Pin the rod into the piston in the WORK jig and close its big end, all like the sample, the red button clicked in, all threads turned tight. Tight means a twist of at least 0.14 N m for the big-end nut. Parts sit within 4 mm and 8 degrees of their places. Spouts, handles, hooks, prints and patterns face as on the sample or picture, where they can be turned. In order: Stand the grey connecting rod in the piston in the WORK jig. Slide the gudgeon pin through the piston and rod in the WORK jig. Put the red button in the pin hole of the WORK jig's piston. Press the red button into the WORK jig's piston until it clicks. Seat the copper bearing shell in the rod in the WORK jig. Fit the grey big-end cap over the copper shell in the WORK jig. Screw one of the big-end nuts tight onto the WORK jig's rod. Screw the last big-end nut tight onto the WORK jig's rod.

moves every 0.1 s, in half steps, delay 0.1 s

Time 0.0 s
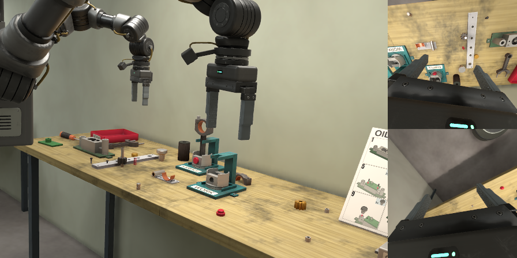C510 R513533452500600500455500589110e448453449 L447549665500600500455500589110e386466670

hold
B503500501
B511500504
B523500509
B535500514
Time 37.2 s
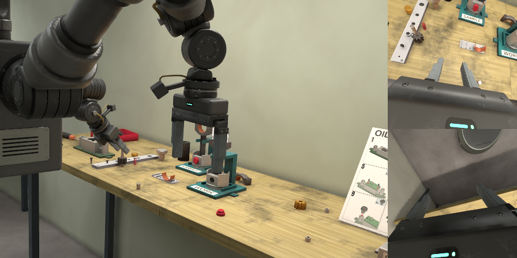C510 R500549449501600502436499577110e479456391 L438589631550571550571500429042e369511640

R522510499515482492500
R529512499519478492500
R533516502520472489500
R539520507523466484500
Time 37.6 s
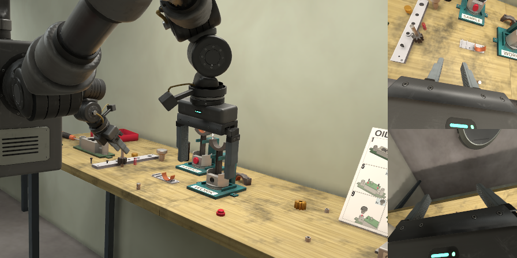C510 R505552449505599516424494565110e479467381 L438589631550571550571500429042e369511640

R542526513522462480500
R543532519522458478500
R542536529521452475500e521604466
R542538539520448471500e528614479
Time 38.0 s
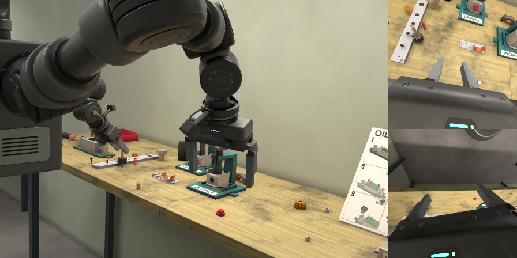C510 R514558452512593534408498539110e482487372 L438589631550571550571500429042e369511640

R541538554517444467500e537616491 L500500500
R538538567514440464500e545616508
R533538580511438460500e555614526
R532534593508434457500e560610543
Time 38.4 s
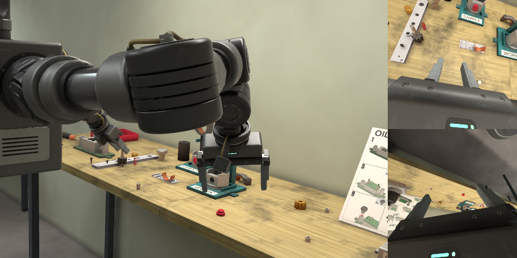C510 R522566466516585550402519499110e491511374 L438589631550571550571500429042e369511640

R526526603504432454500e563594559
R520518612501432451500e565580573
R513510618498434447500e565562585
R507502617495434446500e563546594
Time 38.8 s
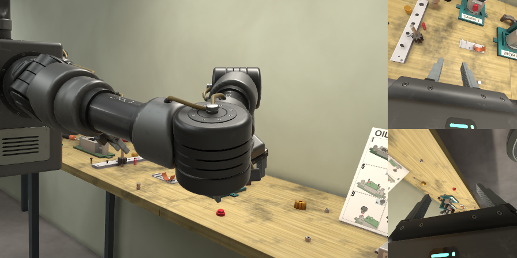C510 R526570488517579559426550455110e505528389 L438589631550571550571500429042e369511640

R502494615495436446500e555530594
R497488610493440446500e551516593
R493484602492444448500e545506594
R492482590490450451500e538498590
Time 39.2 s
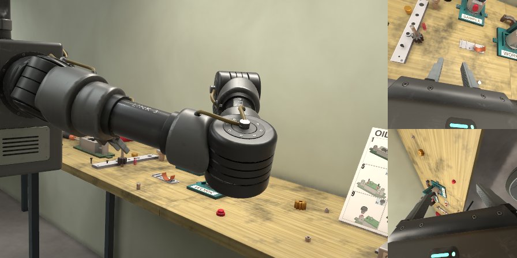C510 R526569511519575564474566430110e515532409 L438589631550571550571500430042e369511640

R492478580491454455500e529492581
R491480568492462459500e524488566
R490482554492468467500e519486553
R493486541494476475500e513488544
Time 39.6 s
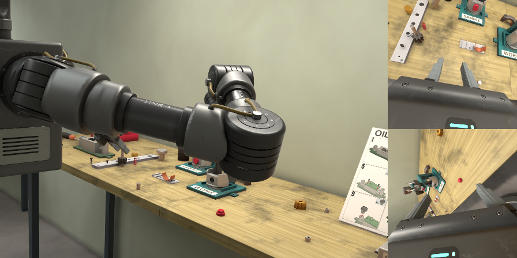C510 R524565526522573565515564424110e520530423 L438589631550571550571500429042e369511640

R494488528496484482500e509492529
R497494515498492490500
hold
hold
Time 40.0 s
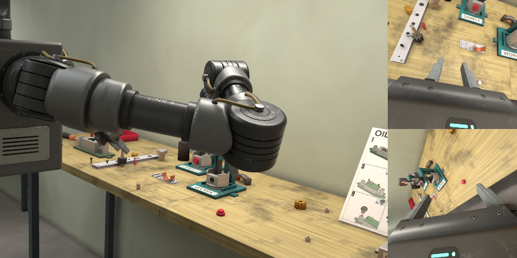C510 R524563529523572565526560424110e522529428 L438589631550571550571500429042e369511640

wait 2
R497510507497500497460
R495520514494498493460e504492524
R490536529487498487460e511480549
R487548540481498482460e512470577
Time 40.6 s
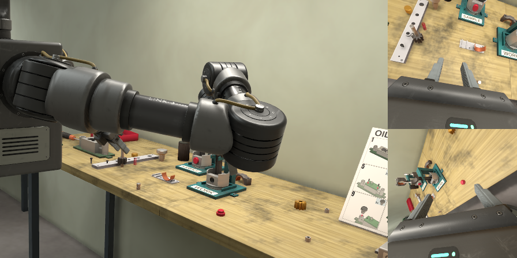C510 R523566531525573563528557423087e523527433 L438589631550571550571500430042e369511640

R481558552477498479460e512462604
R481564558474498477500e503450625
R485568559472496478500e496448632
R492572553470496478500e484460633
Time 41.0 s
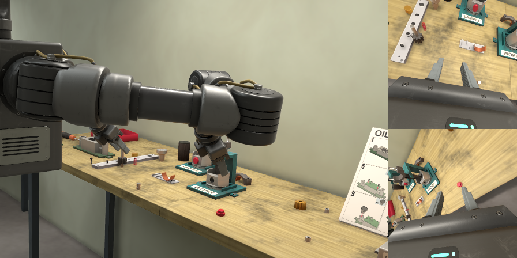C510 R519578542535578551537539416040e523519456 L438589631550571550571500430042e369511640

R503578547471496480500e477488620
R510582541471496480500e471502614
R514586532471496482500e466514600
R514576525474496486500e466518584
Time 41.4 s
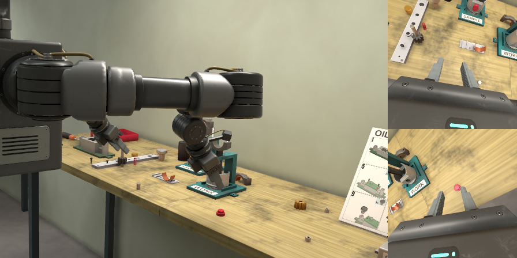C510 R520595552546581536544515411040e517518480 L438589631550571550571500429042e369511640

R512560516481498490500
R508540508488498493500
R505520503
R500506500498500500500
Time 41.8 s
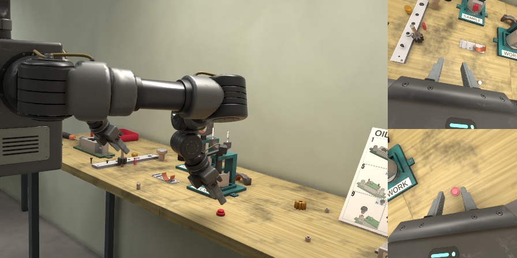C510 R523605555551582527546500411040e513522488 L438589631550571550571500429042e369511640

R500500498
hold
R500500500500500500482
R502504500
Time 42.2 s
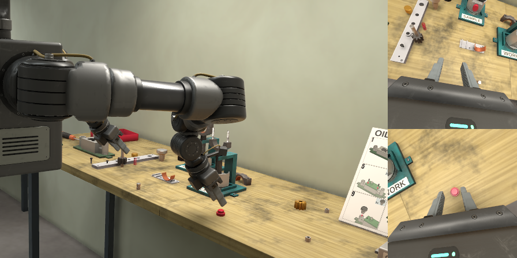C510 R523606555551582526546500411040e513522488 L438589631550571550571500429042e369511640

R506508499
R510514498
R510518500
R509520502500500498500
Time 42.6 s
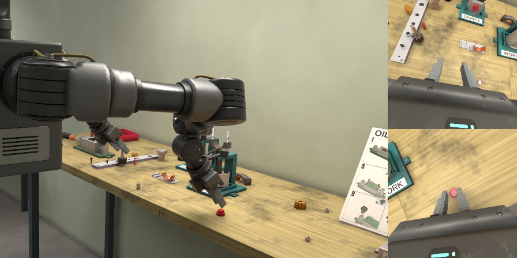C510 R524608555551582526546500411022e514523488 L438589631550571550571500429042e369511640

R507518503
R503516503
R502516501
R502512501
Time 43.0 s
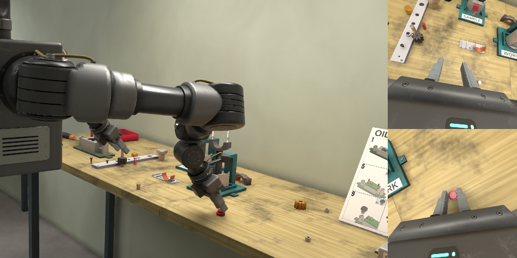C510 R525612555551582526546499411022e513526488 L438589631550571550571500429042e369511640

R504506499
R502504500500500500478
hold
hold
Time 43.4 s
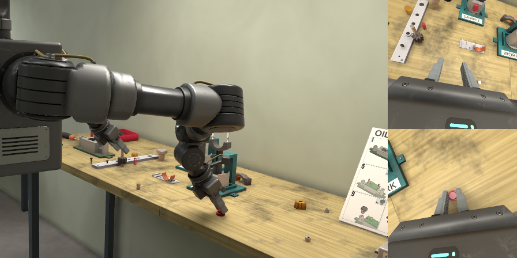C510 R526613555552582526545500411018e513526488 L438589631550571550571500429042e369511640

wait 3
R500494500 L503496495497498497503
R500484500500500502500 L508492490494494493500
R500464502505498505500 L513486478489488488500
R499452502508494508500 L517480469482482484500e540474488
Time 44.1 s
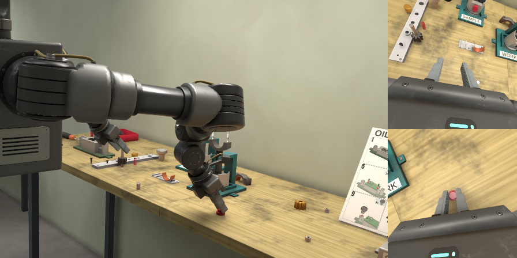C510 R526611556551582526546500411018e514524487 L439588630551571549573496432045e371510639

R493446506514490517500 L520476462478478478500e547454481
R492446510520488522500 L520474462478478478500e546452479
R491444512524484525500 L521472460477478479500e542462480
R487444515525482527500 L520474462477476479500e539466481
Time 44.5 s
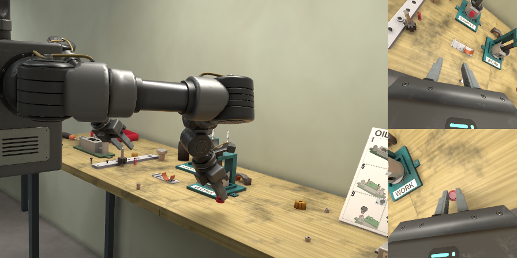C510 R524600557539584538551516415018e519519475 L443583622554570547580475445045e380501635

R485444516525482527500 L520474462474476477500e546454471
R483446516525484527500 L520474462477478479500e544450469
R481446515525484529500 L520472462475478479500e540456468
R479448515523482529500 L520474462475478479500
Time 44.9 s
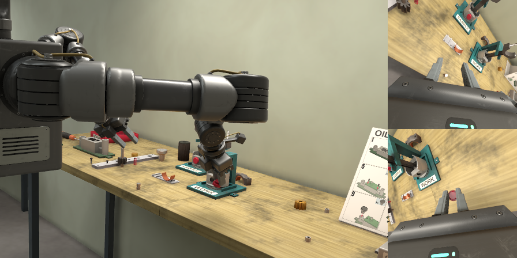C510 R521588561517581556555540426018e523518461 L447578614558569544582454464045e389492630

R479448515523482529500 L520474462475478479500
R477450516523482529500 L520474462475478479500
R475450516523482529500 L520474462473478480500e534452459
R471452515523482529500 L520474462473478480500e533446455
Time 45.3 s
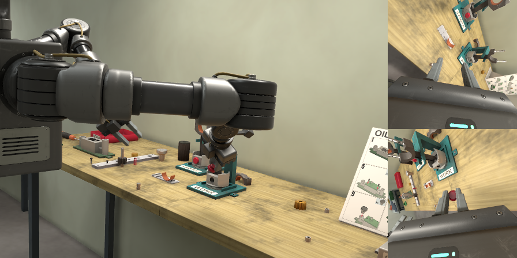C510 R517578564493572569553562442018e524520453 L451572607561568541577438487045e396485623

R466452514521482530500 L520474462473478480500
R464456515521482528500 L520476462473478482500
R461458517521482528500 L522476462471478482500
R459462516521482530500 L522476462473478482500
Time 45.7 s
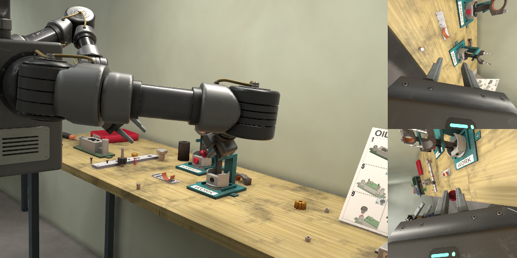C510 R510568567470557577544579459018e523524451 L456567599564566538568428512045e401477616

R456464514519482530500 L522478462471478482500
R456466513519480530500 L521476460471480482500
R456466513519480530500 L522476462471480480500
R454468513519480528500 L522478464471480482500
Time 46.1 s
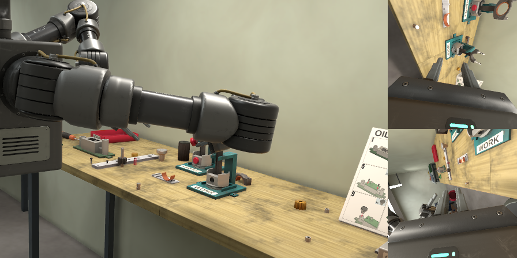C510 R501561569449537578530592475018e523531452 L460562591568565534554424536045e406473609

R454468513519480528500 L524478463471480482500
R457468510519480528500 L524478463472480484500
R458472506519482528500 L524480463470480485500
R460476505517482527500 L526480463470480485500
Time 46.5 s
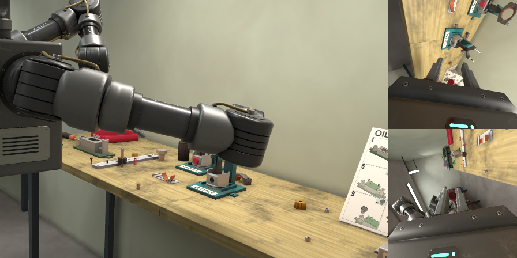C510 R492554572433515573513599491018e521539456 L465558584571563531538428558045e409469603

R468484503513486520500 L529480466470480485500e511486475
R478490503509490512500 L530482468470482485500e507488478
L532484470470482485500e507496486
R496500501 L531488474472484486500
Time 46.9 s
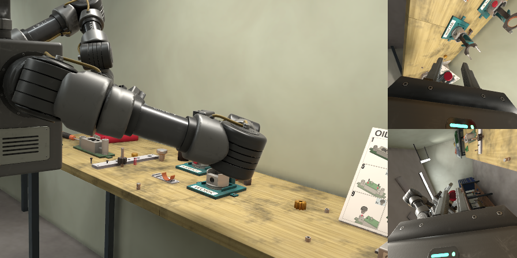C510 R486552572426501567501600500018e519544459 L471554577574562528521440577045e411467599

L524492482479488491500
L519496492486492493500
L509498496
L502498500498498499500
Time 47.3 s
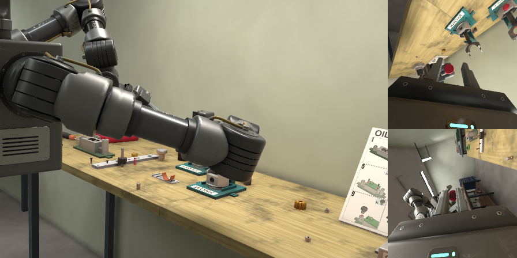C510 R486552572426500567501600500018e519544459 L476553574576560526510450586045e412468599

R498498500500500502500
hold
R500500500
hold
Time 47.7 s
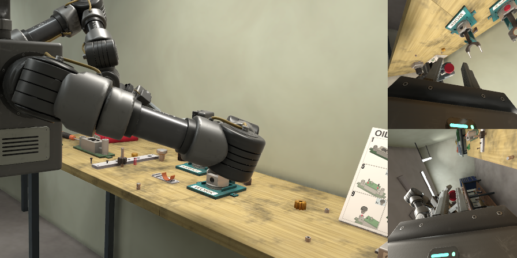C510 R486551572426500567500600500018e519544459 L476552574576560526510450586045e412468599

L504502499
L510502498
L515500494
L519500493
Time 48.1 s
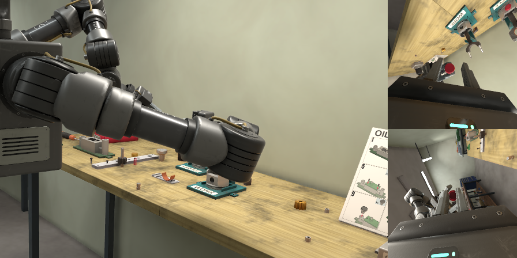C510 R486552573426500567500600500018e519544459 L478553573576560526510450586045e413469599

L519500495
L518500498
L514500499
L508500498
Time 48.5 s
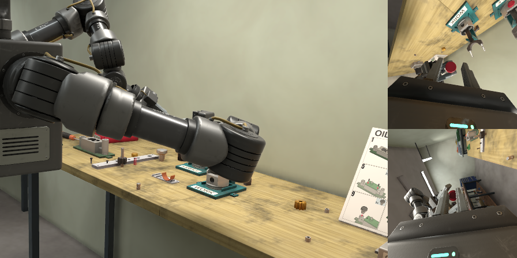C510 R486552573426500567500600500018e519544459 L482553573575560526510450586045e414470598

hold
hold
L500500498500502500460
L500500500500500500460
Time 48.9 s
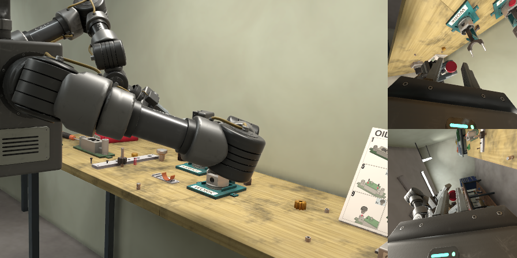C510 R486551572426500567500600500018e519544459 L482553572576560526511450586045e414470599

L500500500500500500460
L500500500500500500460
hold
hold
